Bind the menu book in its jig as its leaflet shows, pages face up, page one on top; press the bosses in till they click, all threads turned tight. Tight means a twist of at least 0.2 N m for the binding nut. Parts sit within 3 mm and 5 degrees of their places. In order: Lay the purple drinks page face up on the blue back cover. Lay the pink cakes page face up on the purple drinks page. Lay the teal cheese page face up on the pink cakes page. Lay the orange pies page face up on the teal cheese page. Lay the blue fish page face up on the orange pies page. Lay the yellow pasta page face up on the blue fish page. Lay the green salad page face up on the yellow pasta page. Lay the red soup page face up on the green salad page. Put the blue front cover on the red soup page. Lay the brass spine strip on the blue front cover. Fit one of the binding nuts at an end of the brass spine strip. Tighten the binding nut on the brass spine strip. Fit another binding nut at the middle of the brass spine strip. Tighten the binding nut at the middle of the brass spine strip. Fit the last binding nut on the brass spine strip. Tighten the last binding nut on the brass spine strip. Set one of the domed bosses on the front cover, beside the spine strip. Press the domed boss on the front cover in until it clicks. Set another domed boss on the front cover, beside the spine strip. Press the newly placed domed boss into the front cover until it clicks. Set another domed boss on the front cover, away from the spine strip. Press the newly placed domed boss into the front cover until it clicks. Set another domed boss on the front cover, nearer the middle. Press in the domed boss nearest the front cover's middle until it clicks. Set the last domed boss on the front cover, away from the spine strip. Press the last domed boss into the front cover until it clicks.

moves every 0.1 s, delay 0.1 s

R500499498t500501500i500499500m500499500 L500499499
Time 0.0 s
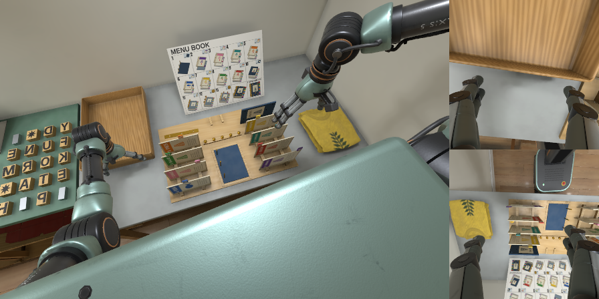C563 R554620341500600500407500464126t500425646i512574647m488574647e611518308 L398689330500600500593500537126t500575645i512426647m488426647e426616256

Rt500509500i500491500m500491500 L502493498501502498500
Rt500512500i500488500m500488500 L505482496503506494500
Rt500511499i500489499m500489499 L508469493506511490500
Rt500508499i500490499m500490499 L511459491509517487500
Rt500506500i500489500m500489500 L513454488513522487500
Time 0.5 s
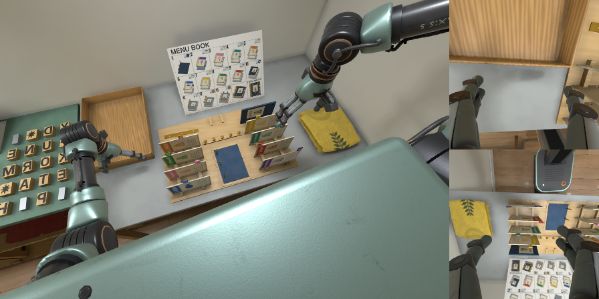C563 R554620341500600500407500464102t500439645i512559647m488559647e611518308 L401677328513599507597485521126t500575645i512426647m488426647e424619249

Rt500506500i500488500m500488500 L515452485515525487500
Rt500506500i500488500m500488500 L518451483517528488500
Rt500507500i500488500m500488500 L519453482519529490500
Rt500508500i500488500m500488500 L520455480520529491500
Rt500509500i500488500m500488500 L522456478521530492500
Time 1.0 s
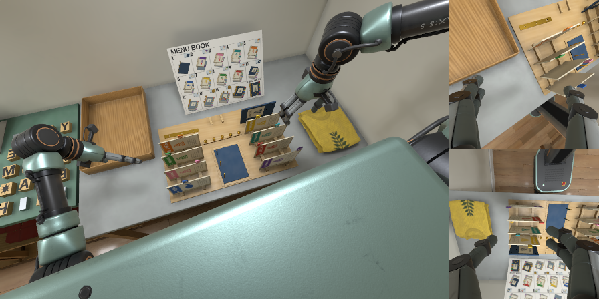C563 R554620341500600500407500464074t500449646i512541647m488541647e611518308 L412652320539589524589470465126t500575645i512426647m488426647e415622233

Rt500509500i500488500m500488500 L523457477522529492500
Rt500509500i500488500m500488500 L524458477523527492500
Rt500509500i500488500m500488500 L526457476523526491500
Rt500512500i500488500m500488500 L527457475523525490500
Rt500512500i500495500m500495500 L525460477522521489500
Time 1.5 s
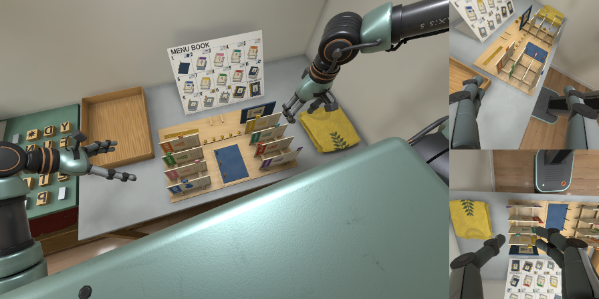C563 R554620341500600500407500464042t500464646i512523647m488523647e611518308 L426629308565570531556485418126t500575645i512426647m488426647e402617217

Rt500512500i500495500m500495500 L522462480520517488500
Rt500512500i500496500m500496500 L517469484515512489500
Rt500501500i500498500m500498500 L511477489510508492500
Rt500508498i500491498m500491498 L506486494506504495500
Rt500505500i500499500m500499500 L503494497
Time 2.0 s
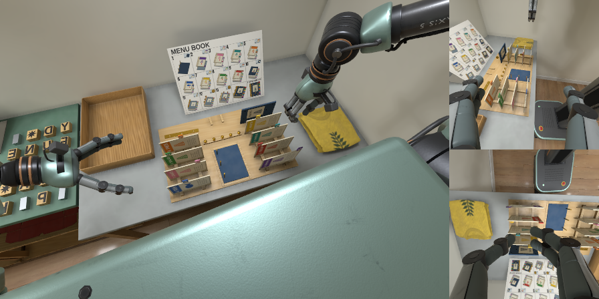C563 R554620341500600500407500464022t500477645i512516646m488516646e611518308 L434614301580551531537500407126t500575645i512426647m488426647e394611207

hold
Rt500502500i500499500m500499500
Rt500501500i500501500m500501500
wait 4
R501498498 L500499498
hold
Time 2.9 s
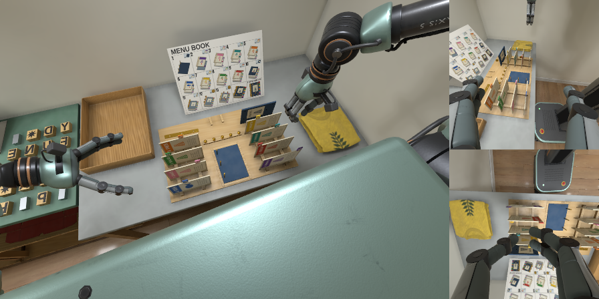C563 R554620341500600500407500464017t500482645i512516646m488516646e612518308 L434614301581550532537500407126t500575645i512426647m488426647e394611207

hold
R501499498
hold
hold
R500499498
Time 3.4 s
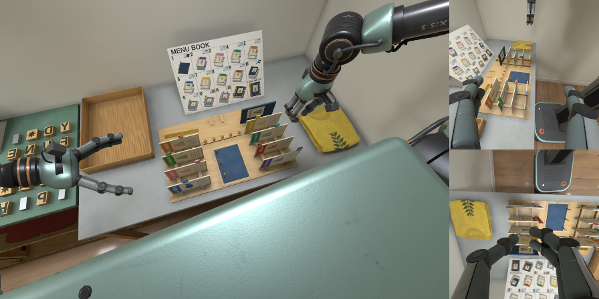C563 R554620341500600500407500464017t500482645i512516646m488516646e612519308 L434614300581550532537500407126t500575645i512426647m488426647e393610207

R498499497499500501500
R496499495498501502500
R495500494498501504500
R493500493497501505500
R491500492496502506500
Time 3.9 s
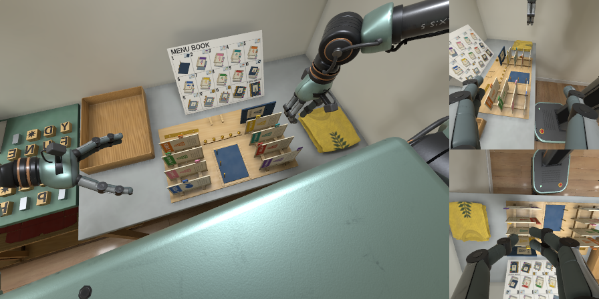C563 R552620339496600497407495465017t500482645i512516646m488516646e613520307 L434614300581550532537500407126t500575645i512426647m488426647e394610207

R489499492495502507500
R486499491494503508500
R484498491494503509500
R482497490494504511500
R480496491494505512500 L500499498
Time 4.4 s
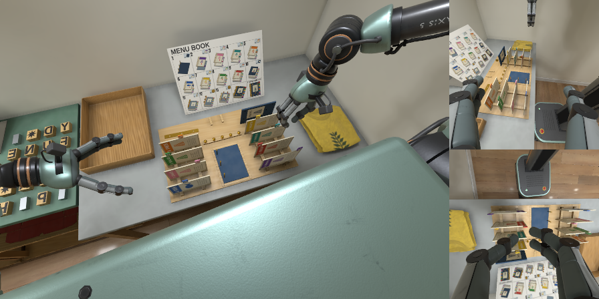C563 R544620335481597487407478470017t500482645i512516646m488516646e613521307 L434614300581550532537500407126t500575645i512426647m488426647e394610207

R480494492493505513500
R478492493493506513500
R476491496494507514500
R476489499494508515500
R476487502494510516500
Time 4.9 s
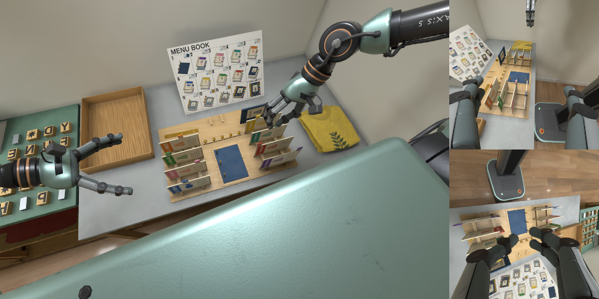C563 R531616333456588480413453485017t500482645i512516646m488516646e613522308 L434614300581550532537500407126t500575645i512426647m488426647e393610206

R476486505495511516500
R478485508495512516500
R479484512495514516500
R481484517496515516500 L500499499
R484485521497516515500
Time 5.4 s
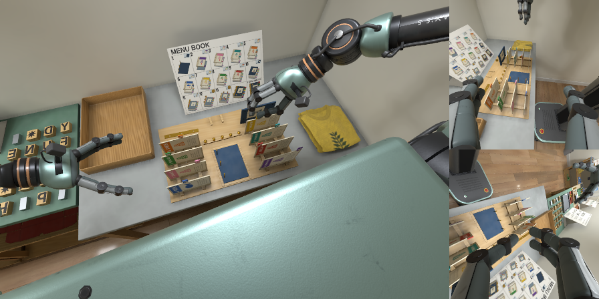C563 R518608338429569486430430509017t500482645i512516646m488516646e615526307 L434614300581550532537500407126t500575645i512426647m488426647e393610207

R488485525496518514500
R491486528496520513500
R496488530496521512500
R501491532496521510500
R505494533496522509500
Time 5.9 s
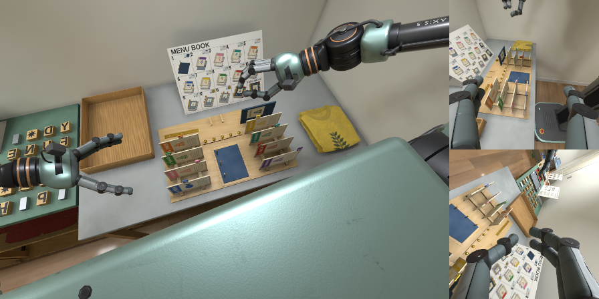C563 R513601354414550510456417535017t500482645i512516646m488516646e618531306 L434614300581550532537500407126t500575645i512426647m488426647e393610207

R510499533495522506500
R514503533494522505500e502506499
R518506531493522504500e502506499
R521509529493522502500e503508497
R525510527494521500500e504510496
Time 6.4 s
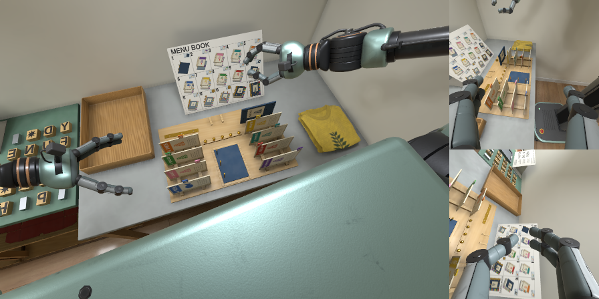C563 R520603373419545538482419556017t500482645i512516646m488516646e619535305 L434614300581550532537500407126t500575645i512426647m488426647e393610207

R528511525494520498500
R530512522494519496500
R530514517493517495500e505512494
R531518512492515493500e505514493
R537524508490513491500e505517492
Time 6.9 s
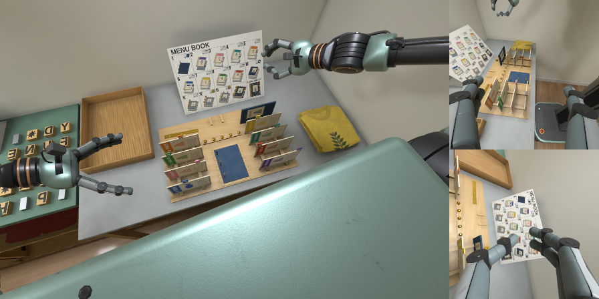C563 R536611386439555557500428569017t500482645i512516646m488516646e621542302 L434614300581550532537500407126t500575645i512426647m488426647e393610207

R543530505488512489500e505519491
R545534497485510487500e505520491
R541535489483506488500e504521490
R535533481482502491500e503520491
R527530474481499494500e502519492
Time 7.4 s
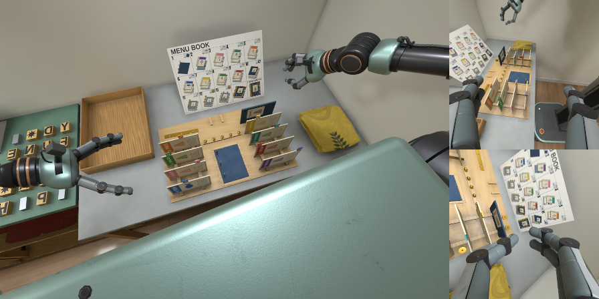C563 R558629385462579547500449586017t500482645i512516646m488516646e624552297 L434614300581550532537500407126t500575645i512426647m488426647e393610207

R519525469481497497500
R512521467481494500500
R506515467482492503500
R500511466483491506500
R498506467485491507500
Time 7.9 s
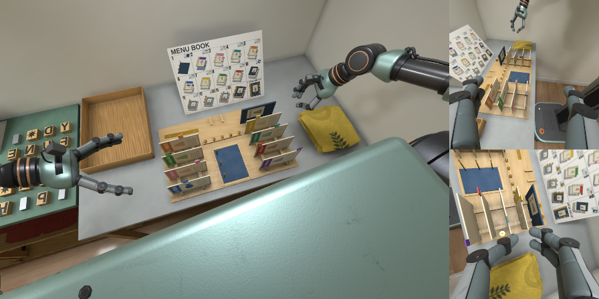C563 R565642368459590514490480598017t500482645i512516646m488516646e624563293 L434614300581550532537500407126t500575645i512426647m488426647e393610207

R495502470487491509500
R494499472489490510500
R493497475491491511500
R493495478492492511500
R493494480493492510500
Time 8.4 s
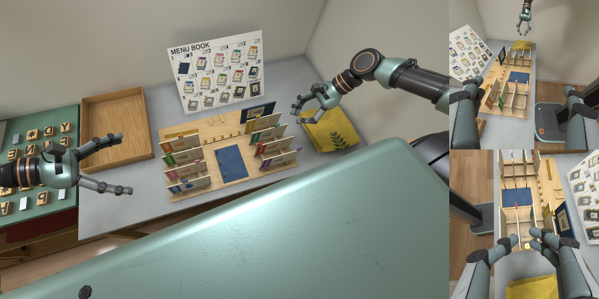C563 R562643353443581488475497597017t500482645i512516646m488516646e623568291 L434614300581550532537500407126t500575645i512426647m488426647e393610207

R494493483495493510500
R495493487496494508500
R496494489497496507500
R496495492498497505500
R498496494499498503500
